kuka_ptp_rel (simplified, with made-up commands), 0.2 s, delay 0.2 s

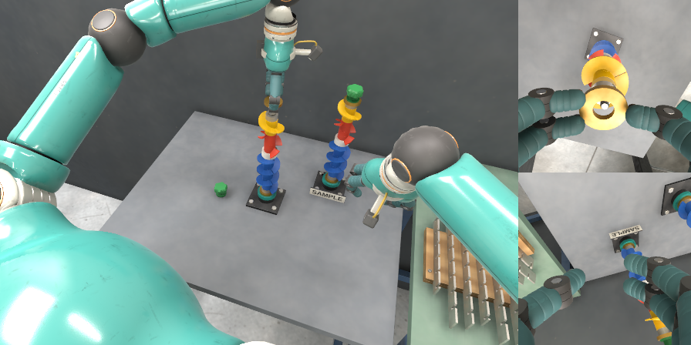R joints 131 97 -75 128 99 -74 -30, 486 -220 280, 46 20 -87, -10 98 17, 33, tips 0 -25 145, 12 25 147, -12 24 146. L joints 143 41 -83 61 114 -105 84, 565 47 326, -2 1 -100, -86 -50 1, 30, tips 0 25 130, 12 -22 131, -12 -23 131. Torso joints 361. Base. Camera 16 -261 763, 59 36 -72, 55 -84 3

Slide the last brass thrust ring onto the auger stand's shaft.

R: PTP_REL {A1 0.16, A2 0.04, A3 0.10, A4 0.03, A5 0.10, A6 -0.14, A7 0.03}
R: GRIP(32.7)
L: PTP_REL {A1 -0.02, A2 0.49, A3 -1.40, A4 1.49, A5 0.63, A6 1.61, A7 0.39}
L: GRIP(15.4)
L: SET_thumb({thumb_x 0.0, thumb_y 2.0, thumb_z 1.3})
L: SET_index({index_x 0.0, index_y -1.4, index_z 1.6})
L: SET_middle({middle_x 0.0, middle_y -1.4, middle_z 1.7})
